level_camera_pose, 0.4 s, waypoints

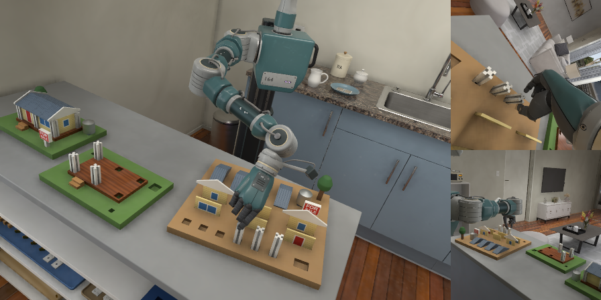R 136 577 604, -23 97 8, -33 0 -94, 18, tips 15 24 124, 15 70 126, 6 44 74, -10 41 66, -21 39 60. Base. Camera 1538, 8 53 85, 99 -15 0
R534644401477597508467500406018t500500500i500500500m500500500r500500500l500500500 B500500500

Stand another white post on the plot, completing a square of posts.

R534650401477597507467499405011t500505501i500494500r499500500
